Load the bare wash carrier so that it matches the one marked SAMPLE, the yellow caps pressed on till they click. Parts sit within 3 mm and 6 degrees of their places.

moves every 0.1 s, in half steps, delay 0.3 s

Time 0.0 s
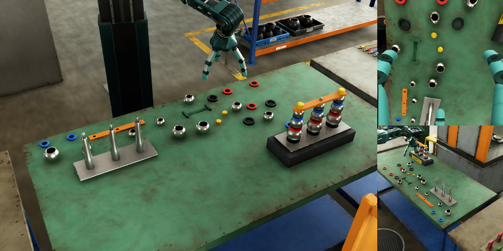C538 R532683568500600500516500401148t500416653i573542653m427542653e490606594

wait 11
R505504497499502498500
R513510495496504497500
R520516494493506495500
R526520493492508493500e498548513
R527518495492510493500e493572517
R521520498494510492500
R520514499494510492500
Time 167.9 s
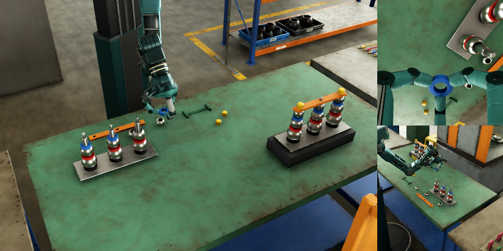C538 R477700520501600500452501588028t500478634i520512634m480511635e466687584

R447516512501510502500i483489488m517489487
R474512507i483489488m517488487
Ri483489488m517488487
Ri483489488m517488487
Ri483489488m517488487
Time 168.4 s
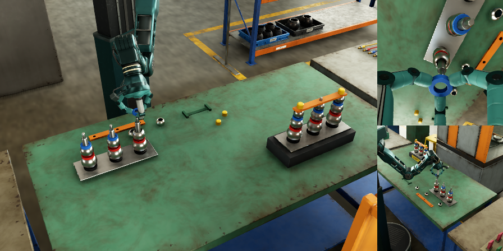C538 R456703523500600500464500593028t500478634i520512634m480511635e456689587

R500502500i483489488m517488487
R500520500i483489488m517488486
R502538499i483489488m517488486
R502548499i483489488m517488487
R502550499i483489488m517488487
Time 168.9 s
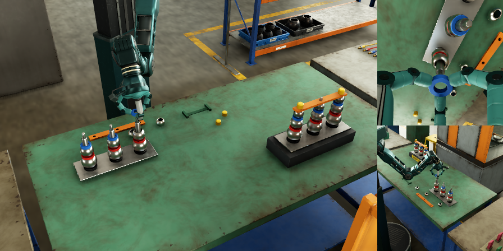C538 R456703523500600500463500593028t500478634i520512634m480511635e455690588

R501550502i483488488m517488487
R501544502t500508496i487491492m513491491
R500534500t500503499i495497498m505497498
R500524500t500499500i500500501m500500501
R500514500i501500500m499500500
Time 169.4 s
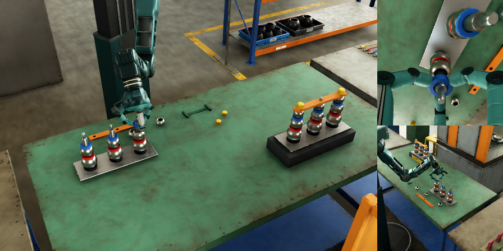C538 R456716523500600500464500593028t500478634i520512634m480511634e456694593

R500506500t500498499i501500499m499500499
Rt500498499i501501499m499501499
Rt500494501i504502500m496502500
Rt500494501i505503501m495503501
Rt500496501i504502501
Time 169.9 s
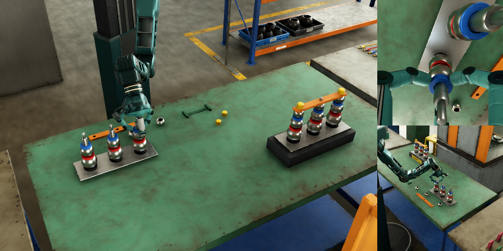C538 R456721523500600500463500593033t500476635i522513635m478513635e456696596

R500496500t500498501m498501501
R500472500
R500446500
R500430500
R499428503
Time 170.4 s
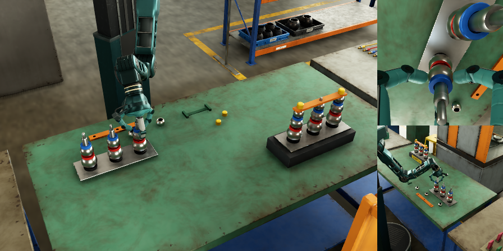C538 R456720523500600500463500593044t500469636i527515636m473515636e456696596

R496440513499498498500
R488460529498494496500
R476478558495490496500
R467492580493484495500
R467518587494478497500
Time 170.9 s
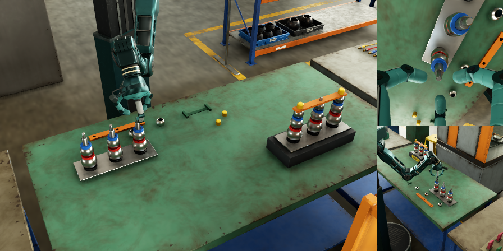C538 R455704525501600499462501593045t500469636i527515636m473515636e455691590

R470544581492474497500
R481572559492476497500
R491590534494482497500
R497598515495488496500
R498598505495494496500
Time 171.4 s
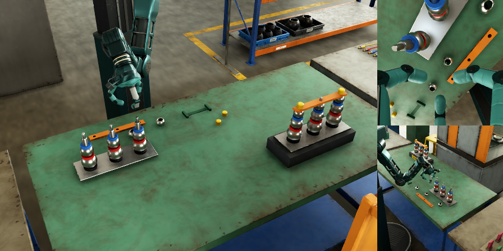C538 R447708544505600491446510584045t500469636i527515636m473515636e449699604

R499582503
R499558503500498500500
R501530502
hold
hold
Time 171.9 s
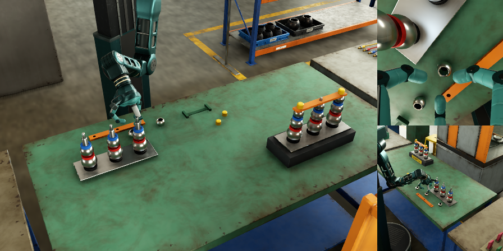C538 R446732548509599489440514579045t500469636i527515636m473515636e453707622

hold
R500520500
R499542498
R500550500
R500546500
R500536500
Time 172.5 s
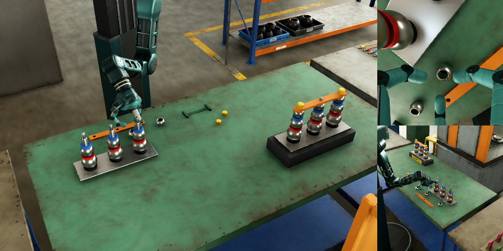C538 R446736548508599489440514579045t500469636i527515636m473515636e454708624

R500524500t500501500i498499500m502499500
R500514500t500506500i493496500m507496500
R500506500t500510500i490494500m510494500
Rt500502500i499500500m501499500
Rt500502498i498499498m502499498
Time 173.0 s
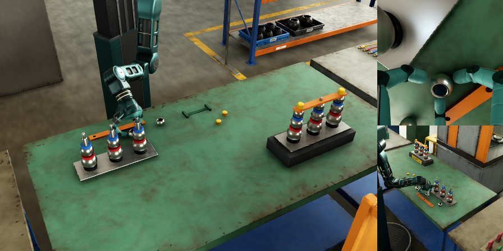C538 R446747548509599489440514579044t500469636i526515636m474515636e455708627

R500502500t500504497i495497496m505497496
Rt500505497i493496496m507496496
Rt500506498i492496496m508496496
hold
R500496500
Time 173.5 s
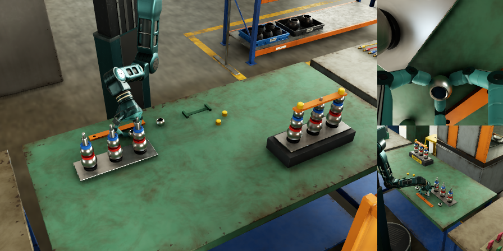C538 R446747548508599489440514579031t500476635i521512635m479512635e455708627

R500482500
R500466500
R499446498
R496428497500502500500
R495412494501504502500
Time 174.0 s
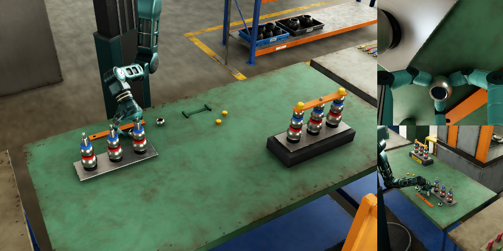C538 R446746548508599489440514579030t500477636i520512635m480512635e455708627

R491404487501504502500
R485404476501506502500
R481408463501508502500
R479418448503508501500
R477428435502508499500
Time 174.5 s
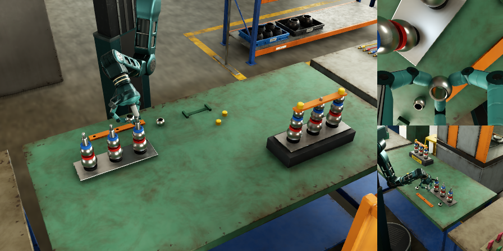C538 R445726546507599488441514580030t500477636i520512635m480511635e452706619

R475438423499508498500
R474448416499508498500
R475464414499506498500
R479480416497506499500
R486502438
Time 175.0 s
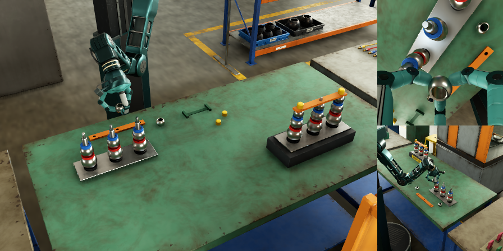C538 R439705531506599489448513584030t500477636i520512635m480511635e444695597

R491518462
R496516484
hold
hold
R500500500
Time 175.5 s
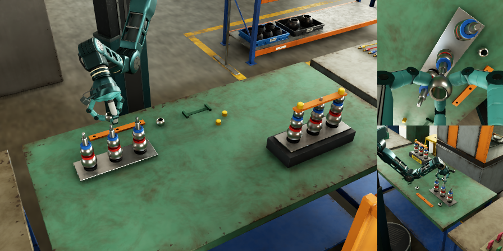C538 R435702512507599489451513586030t500477636i520512635m480511635e441684585

hold
R500504500t500506497i493496497m507496497
R501522502499502498500
R499542503
R499554503499500498500
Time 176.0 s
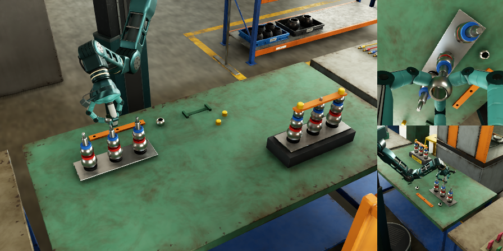C538 R435703512507599488451514586030t500477636i520512635m480511635e441684586

R500554500t500504497i495497497m505497497
R500542500t500501499i498499499m502499499
R500528500t500499500i501500500m499500500
R500514500t500499500
R500506500t500498500i501501500m499501500
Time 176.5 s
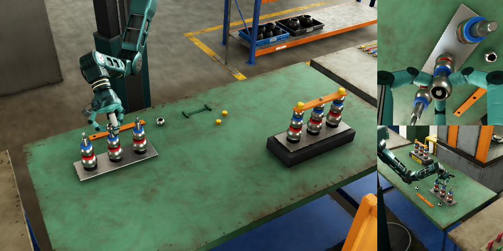C538 R435714512508599487452515586030t500477636i520512636m480512636e442688590

Rt500498500i502501500m498501500
Rt500494501i505503500m495503500
Rt500495500
Rt500497500
R501494502
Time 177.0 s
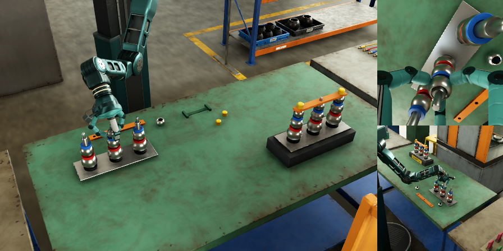C538 R435718512508599487452515586034t500474636i522513636m478513636e443690591

R501472502
R500444500
R503422501
R508416507500498500500
R525432523503492501500
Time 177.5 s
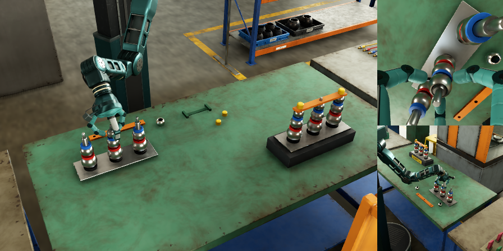C538 R435715512508599487452515586044t500469636i527515636m474515636e442689590

R546456541505486502500
R563482560506480503500
R569504572505476506500
R567522578505476506500
R564534579507476505500
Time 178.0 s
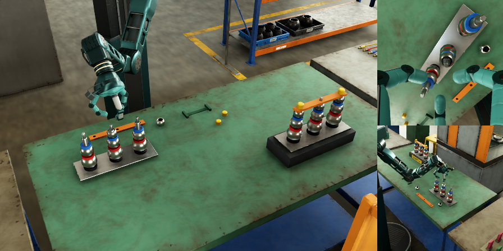C538 R440697517507599489447514584044t500469636i527515636m474515636e443685586

R559540580507476505500
R555544580505476504500
R552550579504478503500
R550554575504478503500
R543558574504478503500
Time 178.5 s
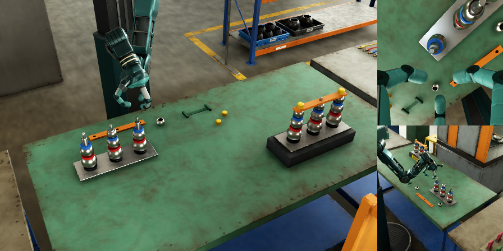C538 R457703538503600494429507571044t500469636i527515636m474515636e452696596

R534562575506478503500
R529572564507482501500
R523578549504486500500
R513572529503492501500
R506556515502496499500
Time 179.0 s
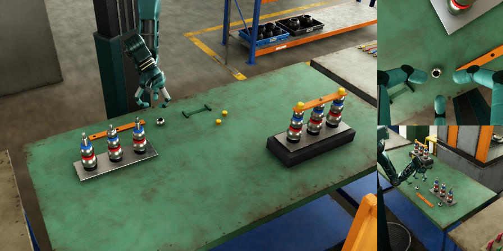C538 R469718559500600497416502554044t500469636i527515636m474515636e459706617

R503532505
R500512500500500500500
hold
hold
R502518499
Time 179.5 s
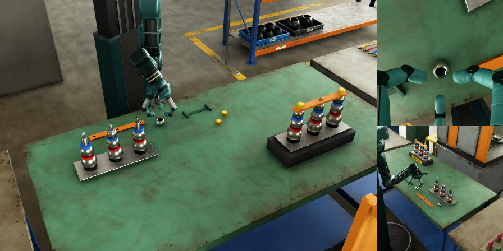C538 R472734566501600500412501548044t500469636i527515636m474515636e461709632

R502540499
R501550502
R500546500
R500536500
R500526500i498499500m502499500
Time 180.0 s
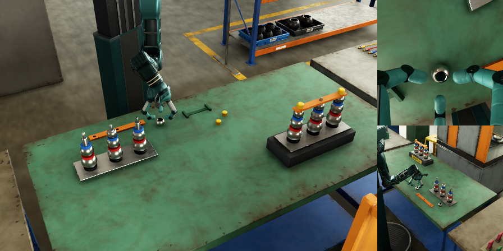C538 R472738566500600500412500548044t500469636i527515636m474515636e461710634

R500514500t500506500i493496500m507496500
R500506500t500510500i490494500m510494500
Rt500508500i494497500m506497500
Rt500500499i500500499m501500499
Rt500501497i497498496m504498496
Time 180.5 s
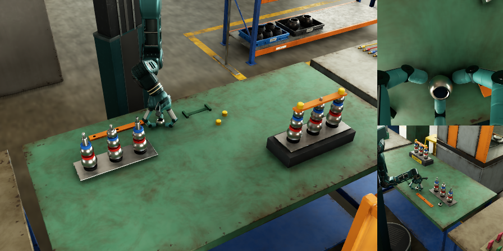C538 R472747566500600500412500548040t500471636i525514636m476514636e461710637

Rt500504496i493496494m507496494
Ri494496496
Rt500506498i493496497m507496496
R500496500m507496497
R500482500
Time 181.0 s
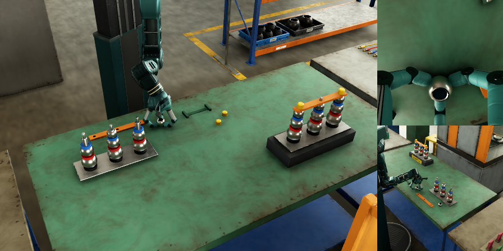C538 R472747566500600500412500548030t500476635i520512634m480511635e461710637

R499464494i493496497
R492448475501506502500
R484436456502512504500
R478428440502520504500
R472424429502524504500
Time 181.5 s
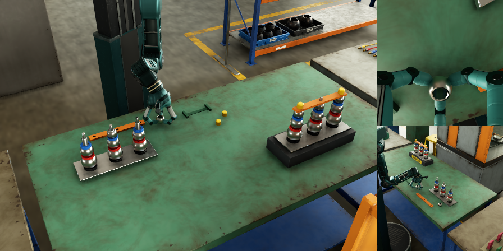C538 R472742565500600500413500549029t500477635i520512635m480511635e461710636

R470424425501526502500
R471422427499528503500
R470420430499530503500
R471420432498532501500
R471420432497534499500
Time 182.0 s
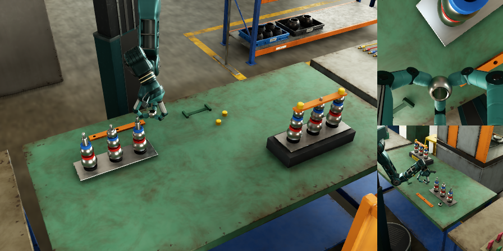C538 R465723547498600501424497566029t500477635i520511635m480511635e459705613

R474424432499534498500
R477442442498530496500
R481466456496524497500
R487498471496516500500
R493520483497508499500
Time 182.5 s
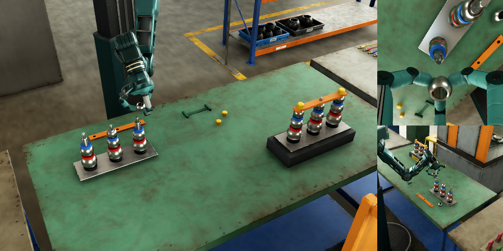C538 R458702529499600502448498585029t500477635i520511635m480511635e455692591

R497520495
R500508500498500501500
hold
hold
R500520500
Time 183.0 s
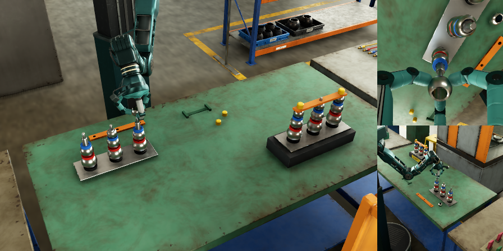C538 R455703523500600500457500590029t500477635i520511635m480511635e454689587

R500544500
R499556503
R499554503t500504498i494497497m505497497
R500542500t500501499i498499499m502499499
R500528500t500499500i501500500m499500500
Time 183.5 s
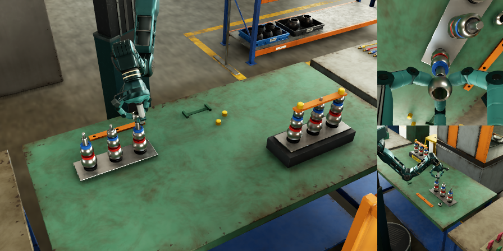C538 R456709523500600500457500590029t500477635i520511635m480511635e455691590

R500516500t500499500
Rt500498500i501501500m499501500
Rt500498500i502501500m498501500
Rt500494501i505503500m495503500
Rt500495500
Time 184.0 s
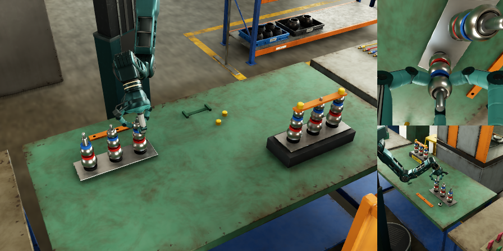C538 R456718523500600500457500590032t500475636i521512636m479512636e455695595

Rt500497500
R500496500t500499500
R500470500m499500501
R500444500
R498436501500502500500
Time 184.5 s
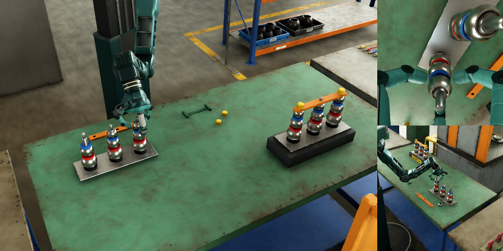C538 R456717523500600499457500590044t500469636i526515636m474515636e455695595

R492444502500504500500
R467458501499514498500
R441470504497524499500
R420482506496530500500
R412488508493534499500
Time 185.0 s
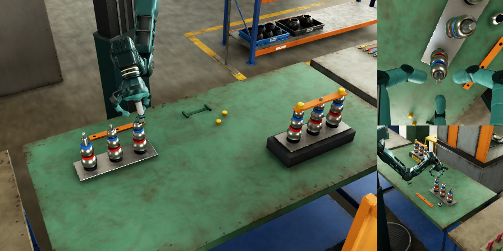C538 R454704523500600499459501591045t500469636i526515636m473515637e454691589

R407498508493538499500
R405512509493538499500
R404528507491536500500
R406544506491532500500
R416562503494528501500
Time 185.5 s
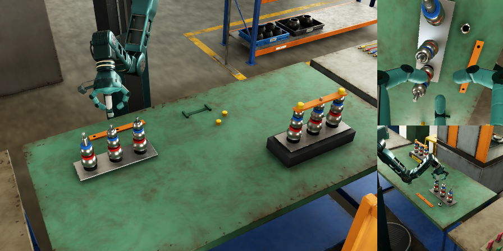C538 R431701524500600493489507599045t500469636i526515636m473515637e445690590

R428580501494522501500
R449594497495514503500
R468600499496508502500
R484586499498504501500
R496564500498502501500
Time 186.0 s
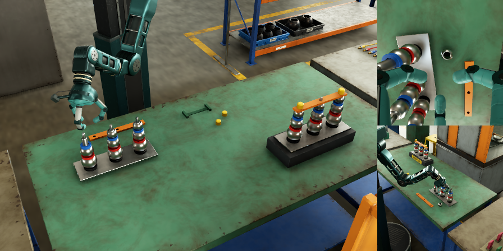C538 R409717525498599487515513598045t500469636i526515636m473515637e439694599

R500534500
hold
hold
hold
R502522499
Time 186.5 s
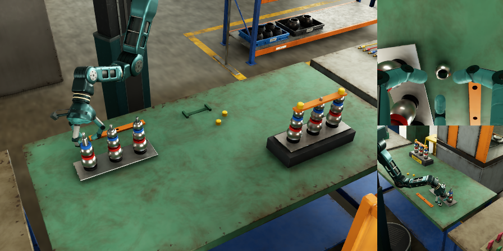C538 R405734524498599486519514597045t500469636i526515636m473515637e440698605

R502544499
R500552500
R500546500
R500536500
R500526500t500501501i498499501m503498500
R501514502t500507501i493496501m508496500
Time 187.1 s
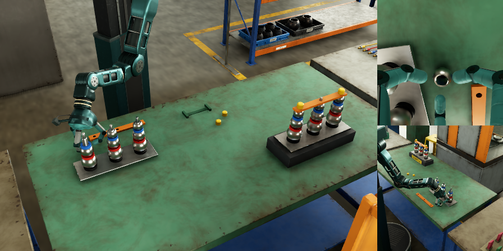C538 R405741524498599486518514597045t500469636i526515636m473515637e441699606

R501506502t500512500i490494500m510494500
Rt500503499i498499499m502499499
Rt500502498i496498497m504498497
Rt500504495i493496494m507496494
hold
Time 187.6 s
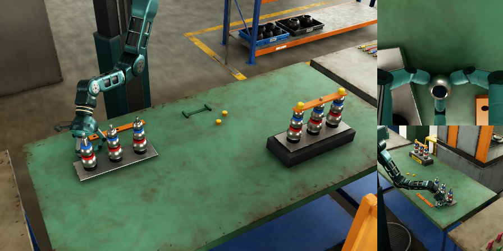C538 R405747524497599486518514597032t500475637i521512637m479512637e442699607

Rt500506497i492496496m508496496
Rt500506499i493496497
hold
Rt500505498
R499498498
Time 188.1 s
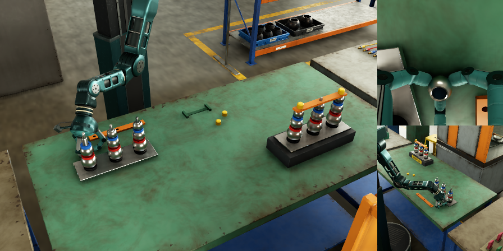C538 R405748524498599486518514597029t500476635i520512635m481511635e442700607

hold
hold
hold
R500482500
R500460500
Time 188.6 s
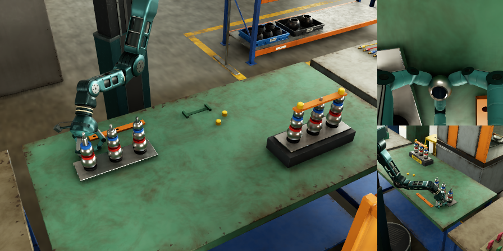C538 R405747524498599486518514597029t500477636i520512635m481511635e442699607

R500436500
R502420504
R505404504501496502500
R507394505503494501500
R511390503505488502500
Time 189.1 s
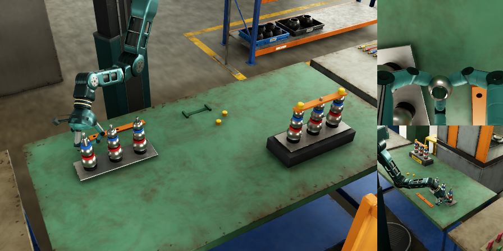C538 R405737524497599486518514597029t500477636i520512635m481511635e441699606

R511394499507482501500
R511410487507474501500
R509430475507468501500
R508452467505466502500
R507468461503466501500
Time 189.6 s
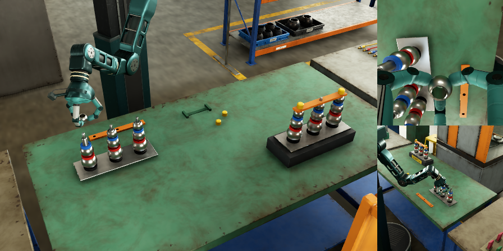C538 R408710525497599489507512599029t500477636i520512635m481511635e437693598

R507480453502464499500
R510488445499464498500
R512496440495464496500
R512504440493466495500
R512512449493472495500
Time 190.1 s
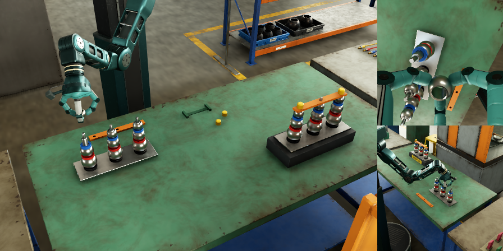C538 R410700514499600492475508596029t500477636i520512635m481511635e432681586

R512516462493480495500
R508510480495490496500
hold
R500500500
hold
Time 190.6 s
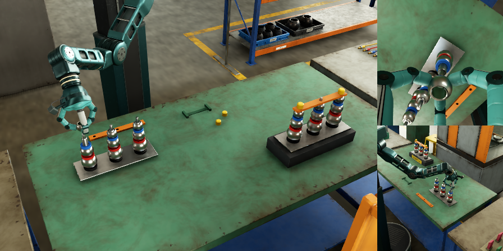C538 R414702501507599488452514587029t500477636i520512635m481511635e429671579

R500504500
R499522503
R499542503
R499554503
R501554502t500504497i494497497m506497497
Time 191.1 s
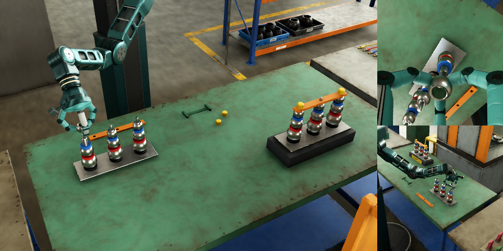C538 R414703500507599487452514586029t500477636i520512635m481511635e429670578

R500542500t500501499i498499499m502499499
R500528500t500499500i501500500m499500500
R500514500t500499500
R500506500t500498500i501501500m499501500
Rt500498500i502501500m498501500
